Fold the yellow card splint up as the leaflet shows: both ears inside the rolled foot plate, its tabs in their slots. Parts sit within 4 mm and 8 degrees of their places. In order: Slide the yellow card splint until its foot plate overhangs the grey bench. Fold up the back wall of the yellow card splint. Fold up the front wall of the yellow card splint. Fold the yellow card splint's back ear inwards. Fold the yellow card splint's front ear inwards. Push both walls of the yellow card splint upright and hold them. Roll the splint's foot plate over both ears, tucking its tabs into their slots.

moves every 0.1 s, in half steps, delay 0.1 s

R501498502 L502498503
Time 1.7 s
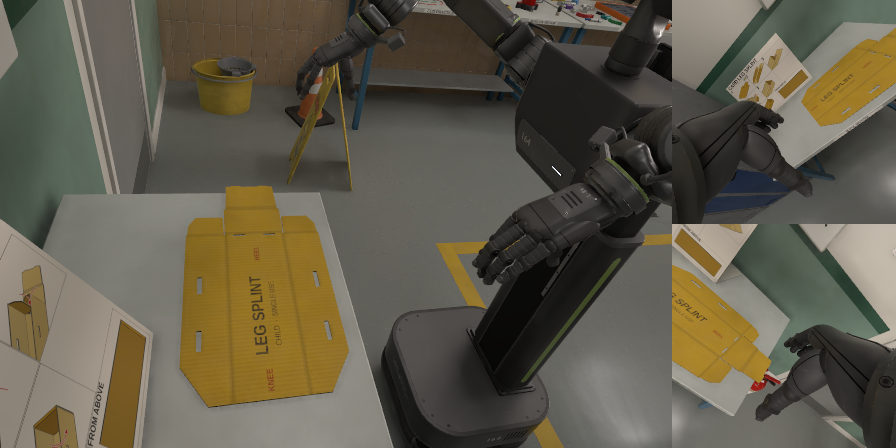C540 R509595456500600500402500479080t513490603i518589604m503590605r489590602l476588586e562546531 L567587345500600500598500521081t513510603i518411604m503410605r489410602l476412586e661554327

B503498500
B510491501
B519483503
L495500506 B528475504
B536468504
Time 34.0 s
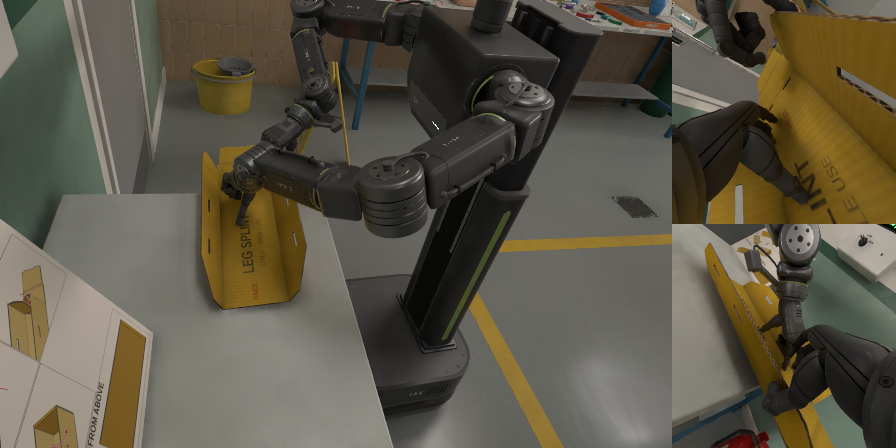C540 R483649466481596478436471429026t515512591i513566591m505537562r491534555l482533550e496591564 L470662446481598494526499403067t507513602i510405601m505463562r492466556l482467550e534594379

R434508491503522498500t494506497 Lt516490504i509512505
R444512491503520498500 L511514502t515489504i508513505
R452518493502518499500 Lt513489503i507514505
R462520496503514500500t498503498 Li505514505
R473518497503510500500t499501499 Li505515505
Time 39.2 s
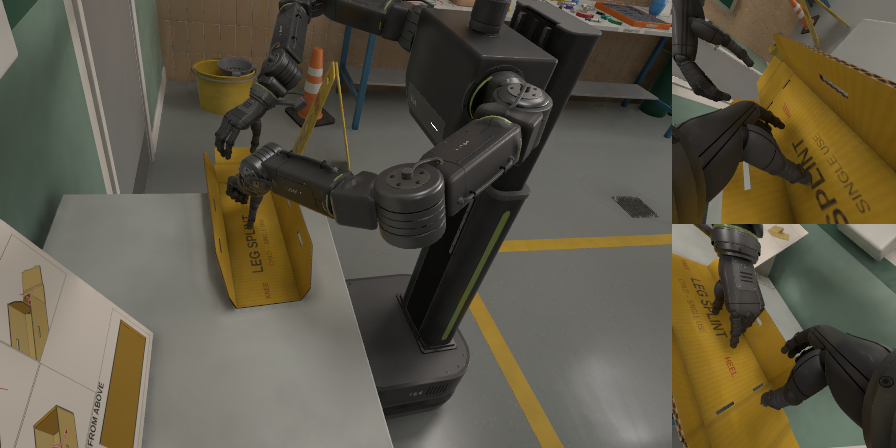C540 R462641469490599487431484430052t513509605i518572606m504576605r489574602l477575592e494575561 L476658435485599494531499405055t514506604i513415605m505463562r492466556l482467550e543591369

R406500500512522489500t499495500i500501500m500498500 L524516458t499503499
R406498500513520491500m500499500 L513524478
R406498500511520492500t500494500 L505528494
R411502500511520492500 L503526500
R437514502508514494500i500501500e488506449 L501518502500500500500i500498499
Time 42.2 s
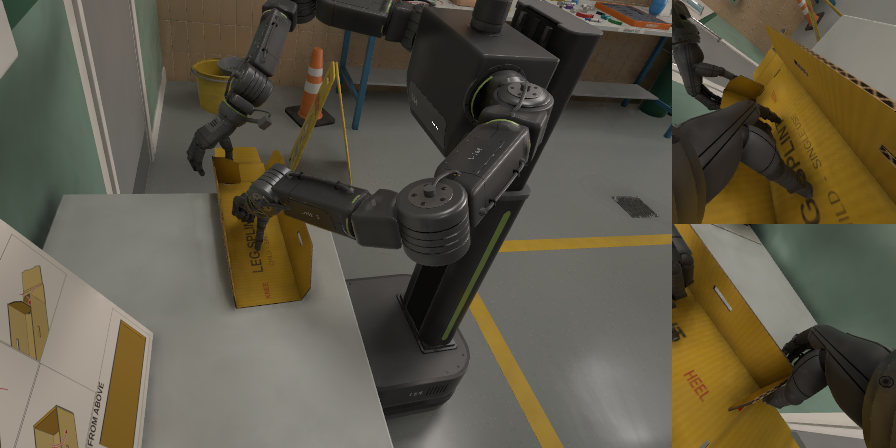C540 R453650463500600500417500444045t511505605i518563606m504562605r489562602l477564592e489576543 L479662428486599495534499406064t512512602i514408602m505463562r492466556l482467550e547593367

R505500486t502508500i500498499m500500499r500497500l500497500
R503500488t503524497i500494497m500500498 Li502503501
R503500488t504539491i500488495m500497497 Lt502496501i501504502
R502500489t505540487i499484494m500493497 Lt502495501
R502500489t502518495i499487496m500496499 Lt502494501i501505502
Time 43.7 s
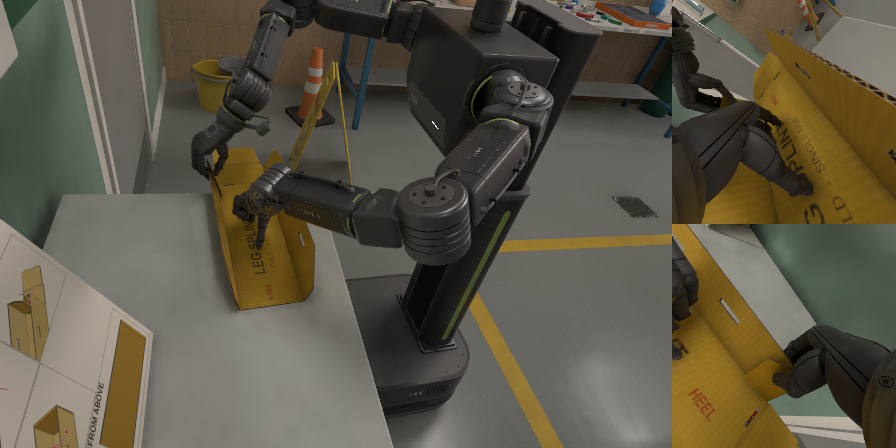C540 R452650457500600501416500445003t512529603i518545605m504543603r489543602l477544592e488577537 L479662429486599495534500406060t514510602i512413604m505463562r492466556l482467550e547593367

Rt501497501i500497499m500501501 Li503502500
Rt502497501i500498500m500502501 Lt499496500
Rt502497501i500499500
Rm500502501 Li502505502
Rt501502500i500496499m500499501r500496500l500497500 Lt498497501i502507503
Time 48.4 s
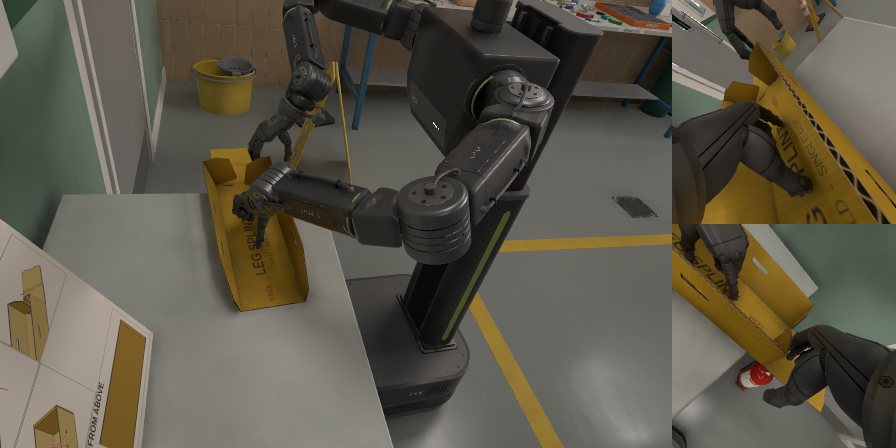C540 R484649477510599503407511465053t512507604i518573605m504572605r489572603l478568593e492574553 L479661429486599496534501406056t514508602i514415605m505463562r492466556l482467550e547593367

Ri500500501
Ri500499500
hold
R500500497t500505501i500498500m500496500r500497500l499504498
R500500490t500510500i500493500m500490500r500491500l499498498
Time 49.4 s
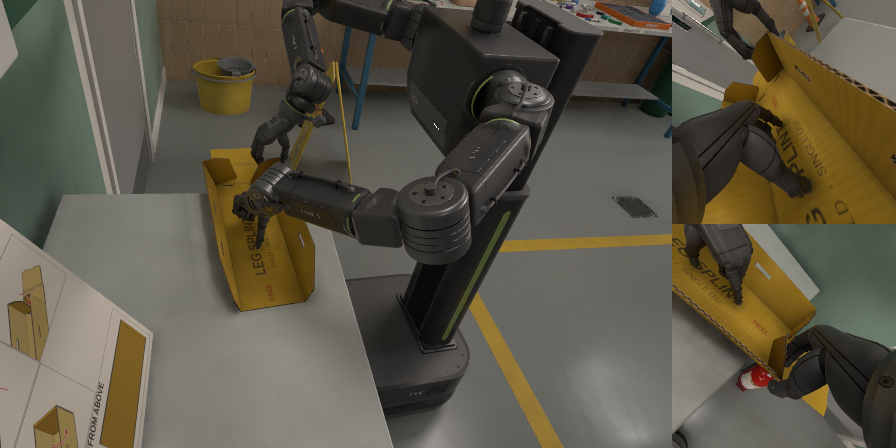C540 R485649474510599504407511465023t512522605i517558606m504556606r489556603l477562592e490575550 L479661429486599496534501406056t514508602i513415605m505463562r492466556l482467550e547593367

R505500484t502510497i500493498m500497499r500495499l500494500
R505500484t504525490i500485495m500493497l500495500e496496478 Li501509502
R503500483t506535481i499480491m500491495 Li501509502
R503500483t505527486i500483493m500494497 Lt502499500
R505500484t504519491i500484494m500493498r500497500l500496500
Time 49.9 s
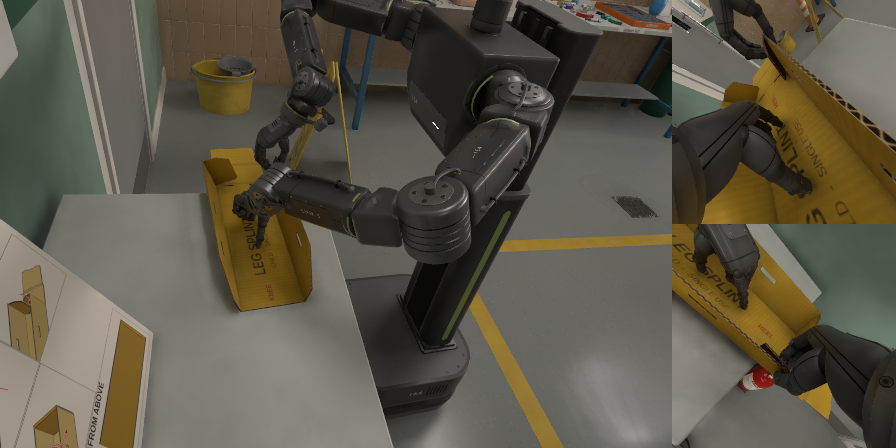C540 R485650471510599504407510465001t511536601i516550604m504549603r489550602l476553592e490574546 L479661429486599496534501406056t513508603i513416605m505463562r492466556l482467550e547593367

R511500482t505516493i501485495
R513500481t504513494i500488496m500494498
R514502482t504509496i500492497m500497498 Lt502499500
R511502485t503504498i499496498m500499499
R509502489t503501500i499498499m500501500 Li503504501
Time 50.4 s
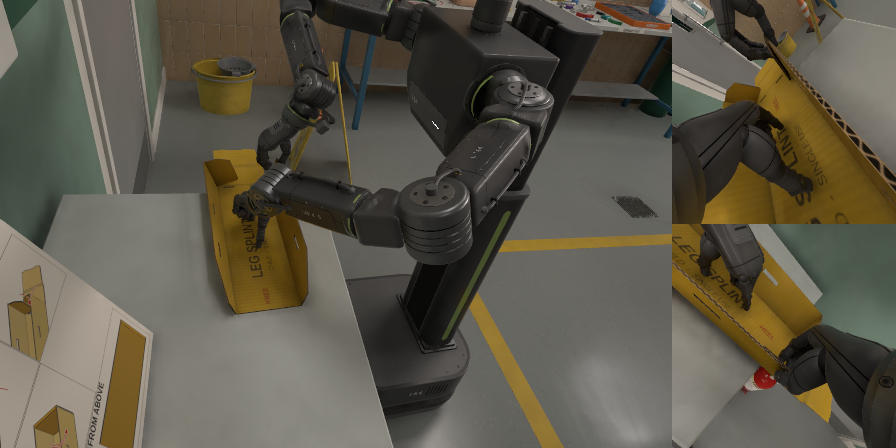C540 R487650468510599504407510465002t511533602i518549604m503547603r489547602l476549592e489575543 L479661429485599496534502406054t515508603i512420606m505463562r492466556l482467550e547593366

Rt503499501i500500501m500502501 Li503503501
Rt502498501i500501501 Lt502499500
Rt501500500i501499500m500501501r500498500l500498500
Li504503500
R500500500t500500501i500499500m500500501
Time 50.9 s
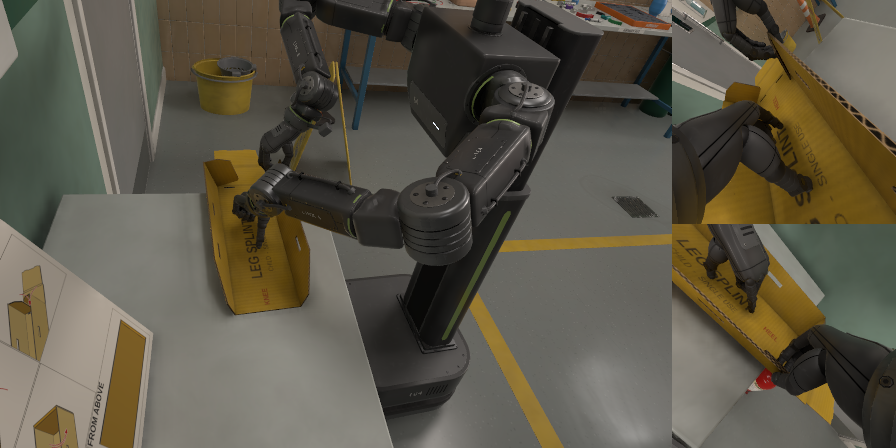C540 R488650467510599504407510465007t513529603i517550605m503549604r489546602l476548592e489575543 L479661429486599496534501406054t515507602i512418606m505463562r492466556l482467550e547593366

Li504502500
Li504503501
Ri500498500m500499500r500499500l501499500 Li504504502
Rl501498500 Li504505502
hold
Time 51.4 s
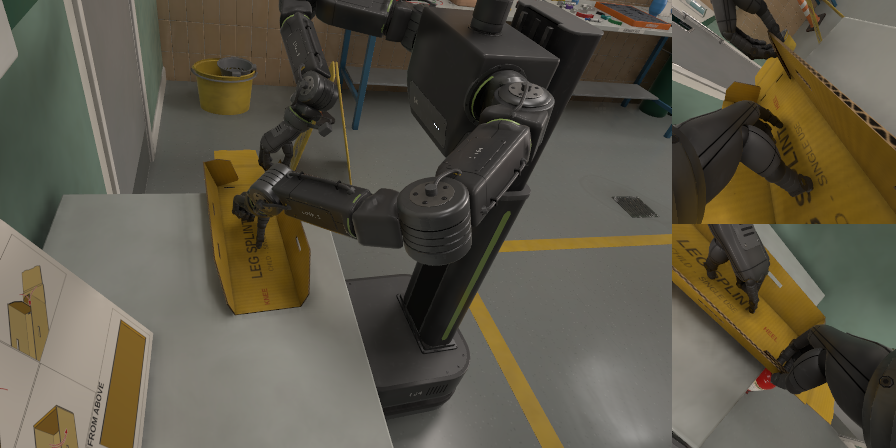C540 R488650467510599504407511465008t512528604i517550605m503549605r489545602l477547592e489575543 L479661429486599496534501406054t515507602i513418605m505463562r492466556l482467550e547593366

Rr500499500l500499500
Ri500499500 Li503505501
hold
R499500498t500501500
R498500497500502500500t500501500i500500499 Li504506501
R496500501500504500500t500499500i500501500m500501500r500501500l500501500 Li504506502
R489500515t500499500i500502500m500502500r500503500l500502500
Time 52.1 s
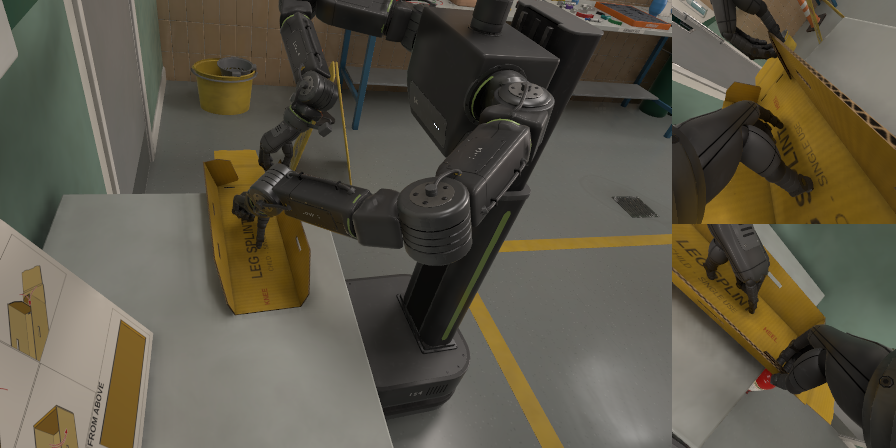C540 R488650467510599503407510466009t512527605i517550605m503548605r489544602l477545592e489575542 L479661429485599496534501406055t516508602i513418605m505463562r492466556l482467550e547593366

R484498529t500498500i500503500m500503500r500504500l500503500
R481496541t500498500i500503500m500504500r500504500l500504500
R480488544t500493499i500508500m500509500r500509500l500511500 L503510500
R481476541t500488499i500513500m500512501r500512500l500515500e514480547 L503488500i504505501
R483464535i500509500m500510500l500512500e515472541 L500454503495494496500
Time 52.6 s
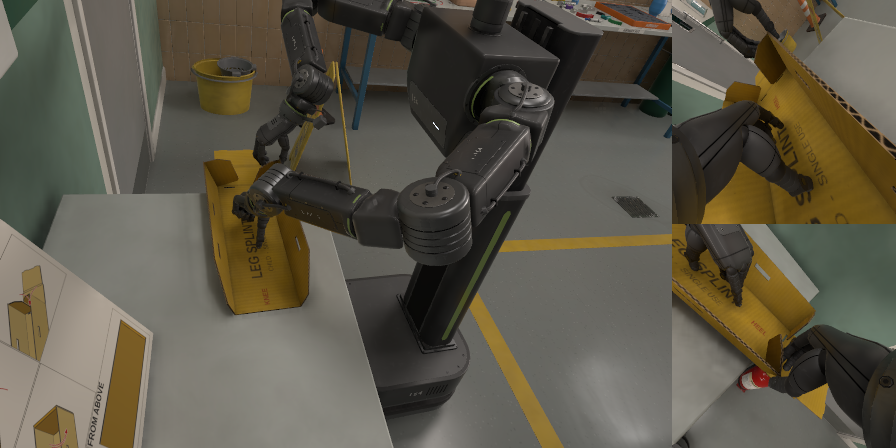C540 R484648474510599503406511467026t513520604i517559605m503557605r489553602l477556592e491574551 L479661428486599496534501406054t516507602i514419606m505463562r492466556l482467550e547592366

R490450524t500495500i500504500m500506500r500510500l500509500e514464529 L496414508496480495500t498502501i503504500
R503452510498494504500 L494388512498468494500t496503501i498493499
R513466491493482510500t500502500 L491388514501460494500i497489498
R523484473487470517500 L488412511502456493500i496490497
R527496466485462521500t500501500 L489446508502454493500i498495498
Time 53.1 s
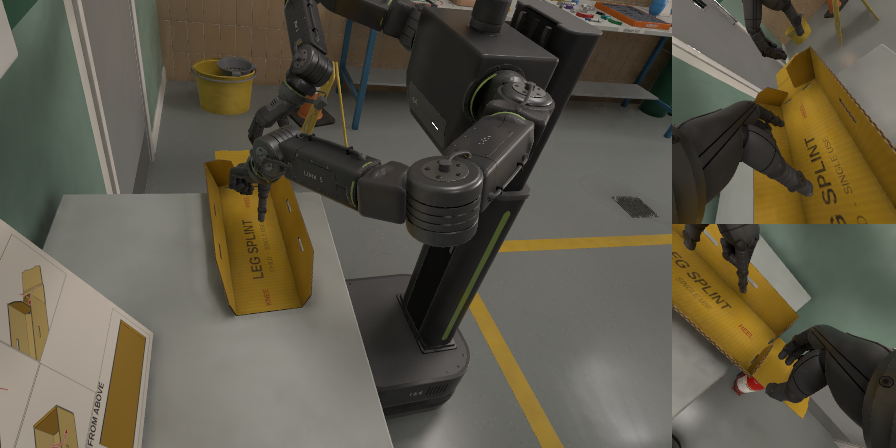C540 R484640475505600500409505458035t513515604i517564605m503563605r489563602l477565592e493569556 L478641430492599492554498416060t513511603i514414605m505463562r492466556l482467550e547581365

R529498462484460522500 L490476507502454493500
R532498462484460522500 L495492506502454493500e487484509
R532498462484460522500 L495496506502454493500e485488511
R532498462484460522500 L495496506501454494500e485490511
R528502464484462522500 L495498506501454494500e482492516
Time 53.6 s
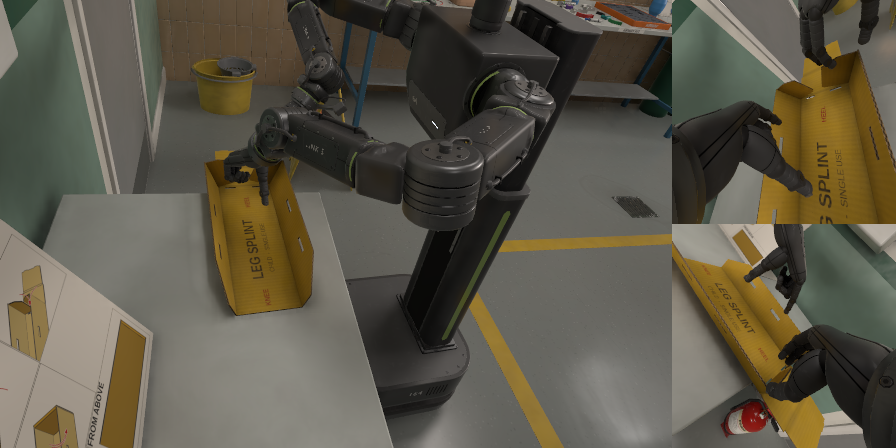C540 R490639466490599488427485434035t513515604i517563605m503563605r489563602l477565592e492573556 L476638431500600493580496440061t513510603i513411604m505463562r492466556l482467550e544577367

R526506464484466519500e498528497 L495498506501454494500e480494517
R521516465488474514500 L495496506502456493500
R514526465493484508500 L495494506502456493500
R509532471 L495496506502456493500
L494498505501454492500
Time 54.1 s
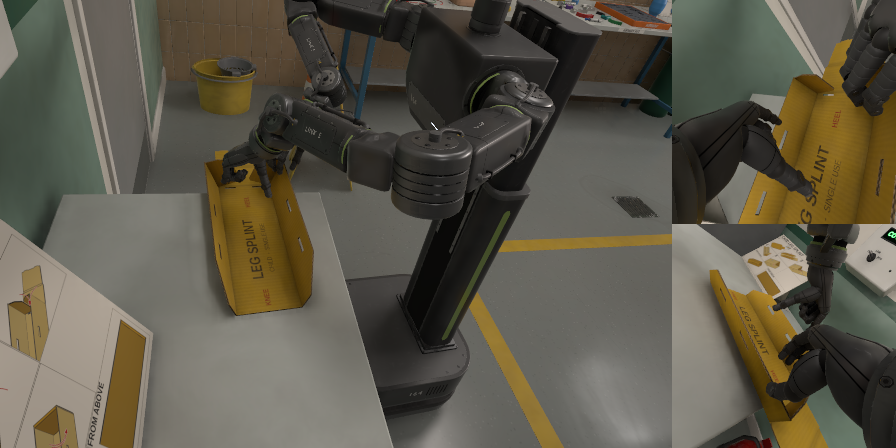C540 R493643458484596478442473423035t513515604i517563605m503563605r489563602l477565592e491580553 L474637433507600495595492470061t513510603i513411604m505463562r492466556l482467550e541576370

R502510493 L494496505500454493500
L496496505500454493500
L495496506501454494500
L495496504501454494500
L495496504502456493500e476486528
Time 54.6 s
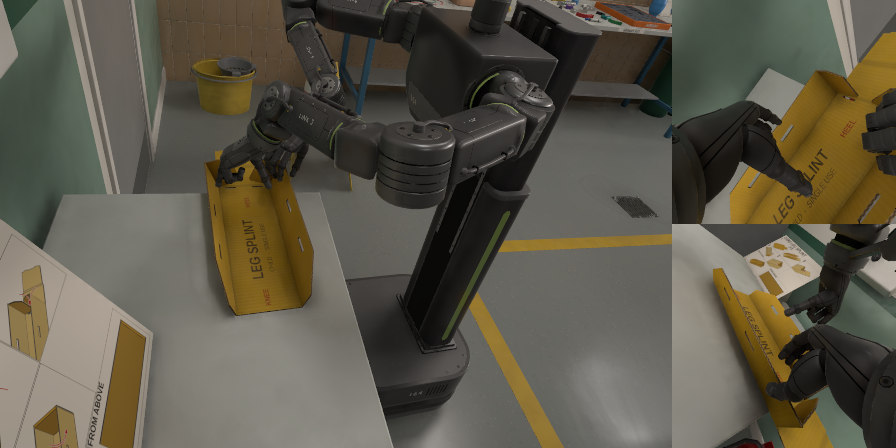C540 R493645457484596478442473423035t513515604i517563605m503563605r489563602l477565592e491581552 L473637434514599500599486504061t513510603i513411604m505463562r492466556l482467550e536576375

L495496504502456493500e474478532
L496496505501462494500e477476529
hold
hold
L502498499500498500500
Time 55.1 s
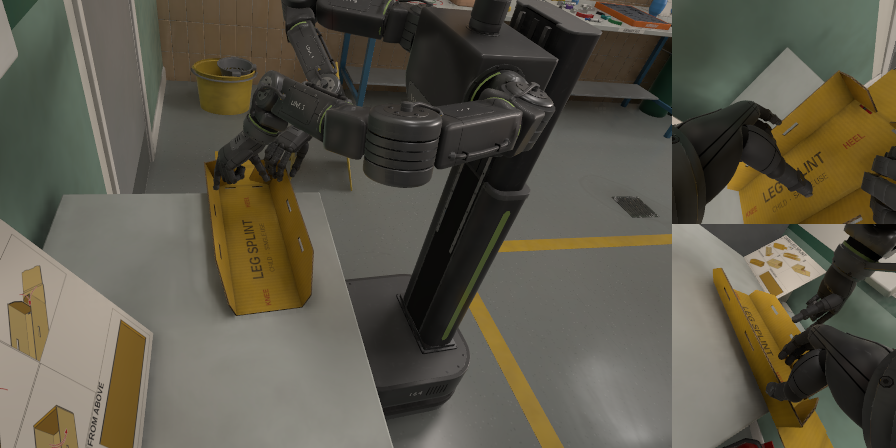C540 R493645457484596478442473424035t513515604i517563605m503563605r489563602l477565592e491581552 L472636434517598504595483527061t513510603i513411604m505463562r492466556l482467550e532572379

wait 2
L501500502
hold
R503498500
hold
L503498500
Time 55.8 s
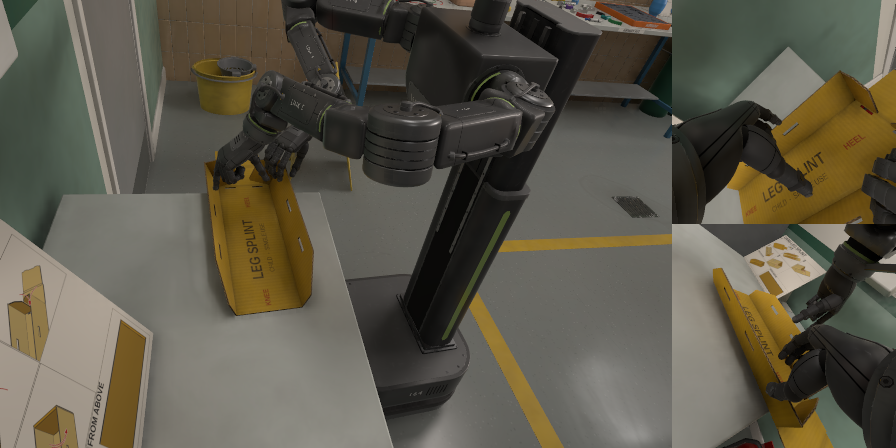C540 R493644457484596478442473424035t513515604i517563605m503563605r489563602l477565592e491581552 L472636434517598504595483527061t513510603i513411604m505463562r492466556l482467550e532572379

R503498500
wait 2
Lt500501500i500499500
Lt500505498i501493497m499498508r500500503l500500501
Lt500512494i503487494m498482527r499494522l500501510
Lt498516490i504483490m498448534r496466540l497486532
Lt498515489i504484489m499435522r494433532l494452535
Lt499510491i502489491m500441502r497430512l491429511
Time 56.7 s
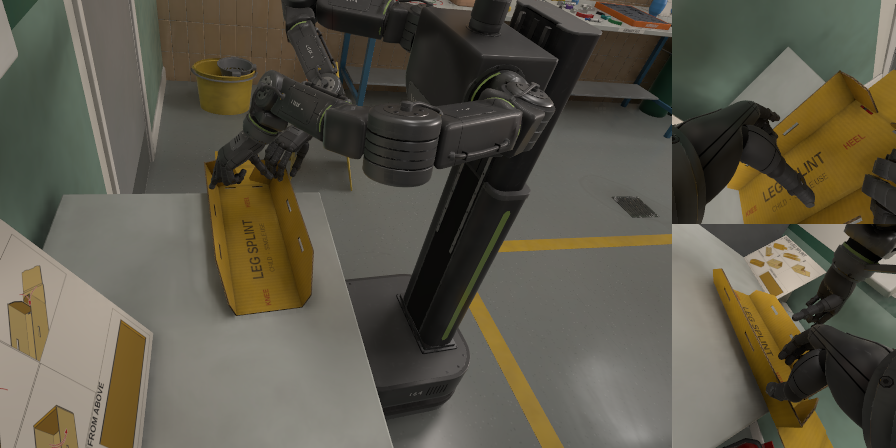C540 R493644457484596478442473424035t513515604i517563605m503563605r489563602l477565592e491581552 L472636434517598504595483527081t512523596i516399598m503435596r488453588l482465571e532572379

Li501493493r502456496l493439489
Lt500502497i500499497r504485494l497469481
Lt501501498i501497495r502492495l500491491
Ll501497496
L503500500
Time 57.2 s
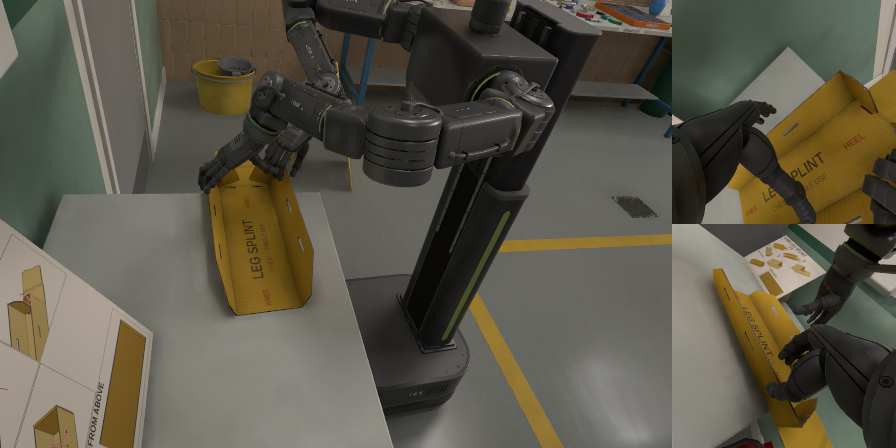C540 R493644457484596478442473424035t513515604i517563605m503563605r489563602l477565592e491581552 L472636434517598504595483527081t512531589i517392592m504389591r489392590l474396572e532572379

L499514498t501501500
R502498499 L495534494
L495548494
R500498497 L499552496e495522504
R495498496 L507540500501502502500
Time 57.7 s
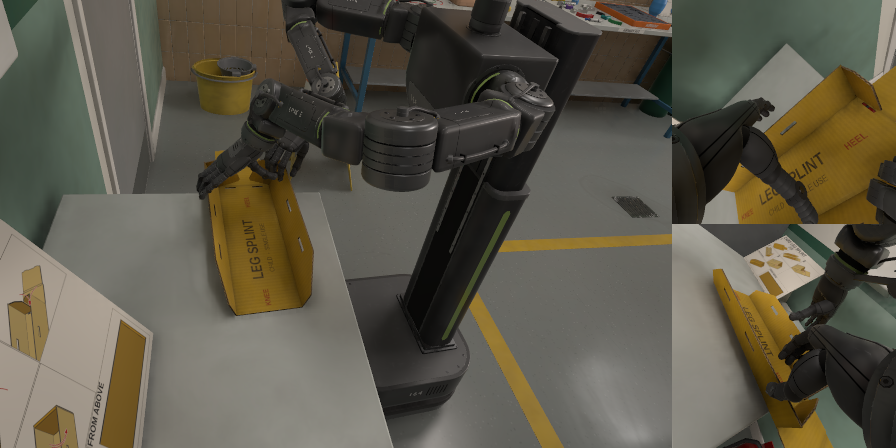C540 R493644457484596478442473424035t513515604i517563605m503563605r489563602l477565592e491581551 L471642434517598504595482527081t513531589i518390589m504389591r489389588l474395570e532576380

R488498494 L517522503
R481498494 L521506505
R478498494 L524500505
R475500493 L525498507
R475500493e498490494 L523500508
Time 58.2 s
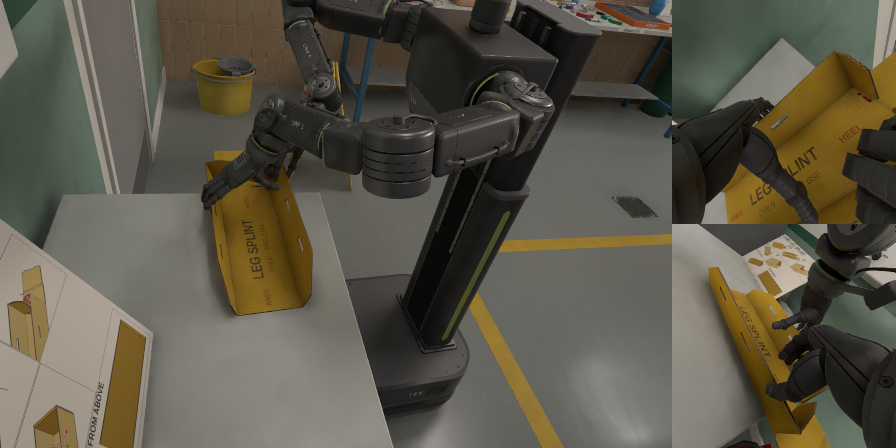C540 R490644456484596478442473423036t513515604i517563605m503563605r489563602l477565592e491580551 L474646434516599505595483526081t513531589i518389588m504389591r489389587l474395570e533577378

R475500493 L523500508i499502502
R476498495 L522500506
R484500495t499502500 L521504505498500504500i500503503
R490500497t498502500 L512508503495500514500
Rt498503500 L508512501494500522500i500504503
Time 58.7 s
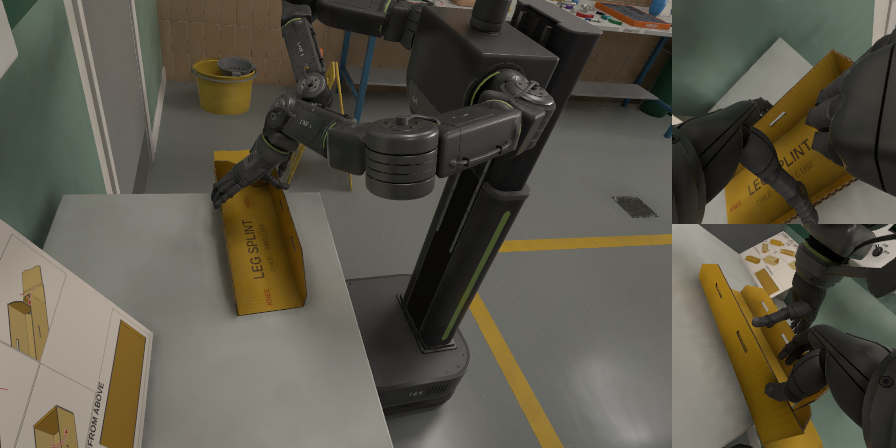C540 R485644454484596478441473424037t514514605i517563605m503563605r489563602l477565592e490579550 L478646435514599504595485526081t513531589i517388588m504389590r489389587l474395570e533577377

L506514501493500525500
R508496501t498503500 L506512501494500519500i500504503
R519492506 Li500504503
R518478514
R507460522t500501500 Lt499499500
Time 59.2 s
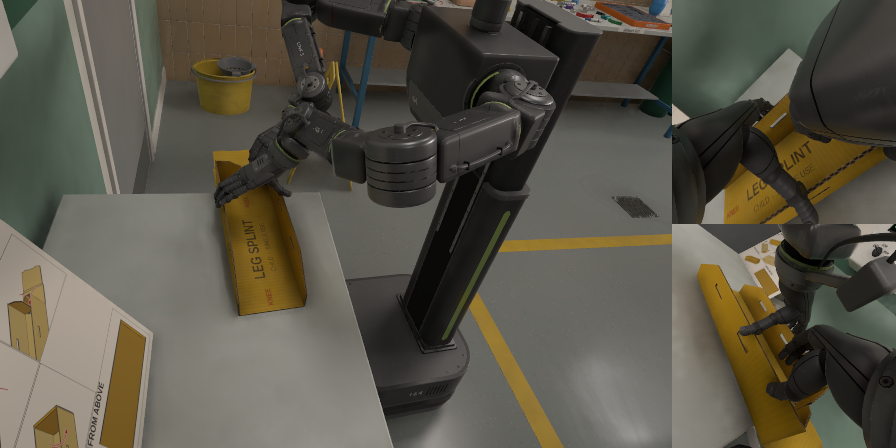C540 R486643455484596478442473424034t512517605i517563605m503563605r489563602l477565592e491578551 L479648435501600500596499527081t513532589i518390590m504389591r489389587l474395570e534579377

R486458542497494502500t501499500
R467468564494484505500e536470587
R451486585489474505500
R440498598488468507500
R436504606486464508500 Lt500499501
